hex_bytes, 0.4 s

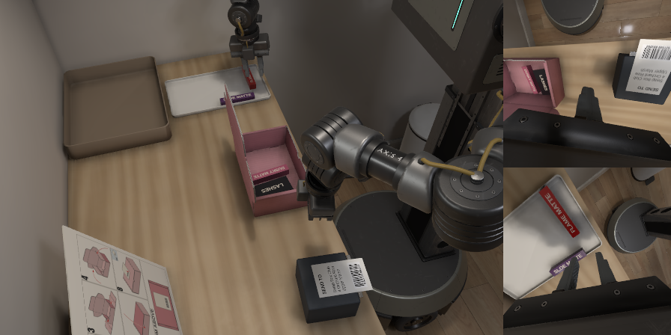R -19 867 1135, 11 99 1, 99 -11 -10, 32. L 110 816 573, -4 99 16, -2 16 -99, 0. Camera 1770, -2 76 65, 100 3 0

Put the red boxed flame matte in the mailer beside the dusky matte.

ADA6FD87B65787D51EB55800800800800800800FFF
